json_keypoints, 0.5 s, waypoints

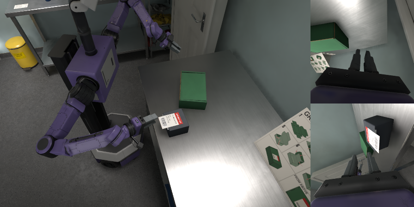R 451 -313 1052, 68 69 -25, -26 -10 -96, 30. L 522 227 1060, 77 2 -64, 17 96 24, 16. Base. Camera 567 -845 1891, -12 60 -80, 99 16 -2
{"right": {"points": [369.6, -395.2, 1081.9, 457.9, -310.3, 1075.8, 445.0, -315.2, 1027.6]}, "left": {"points": [429.5, 224.0, 1137.3, 524.6, 243.8, 1064.6, 518.4, 209.4, 1056.1]}, "base": [0.0, 0.0, 0.000]}

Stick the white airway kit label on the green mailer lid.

{"right": {"points": [379.1, -399.4, 1014.7, 466.5, -313.4, 1013.8, 456.2, -318.1, 965.0]}, "left": {"points": [430.1, 224.0, 1136.8, 525.2, 244.0, 1064.1, 519.0, 209.5, 1055.6]}}
